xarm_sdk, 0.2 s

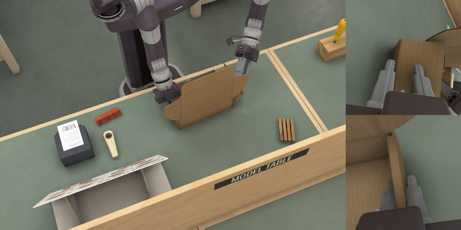R 477 -129 29, 57 -3 -82, -5 -100 0, 13. L 486 171 94, 58 -60 -55, -3 -69 72, 27. Base. Camera 1253 -465 1380, -49 21 -85, 46 89 -4
right.set_servo_cartesian([477.0, -128.9, 29.0, -180.0, -35.1, -2.9])
right.set_gripper_position(120)
left.set_servo_cartesian([485.8, 171.3, 93.8, 127.5, -24.7, 26.2])
left.set_gripper_position(241)
base.move(0.0, 0.0, 0.0)

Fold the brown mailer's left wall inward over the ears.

right.set_servo_cartesian([477.0, -129.5, 23.3, -179.6, -36.5, -3.5])
right.set_gripper_position(1)
left.set_servo_cartesian([486.8, 170.7, 94.1, 127.6, -24.7, 26.1])
left.set_gripper_position(373)
base.move(0.0, -0.1, 0.0)
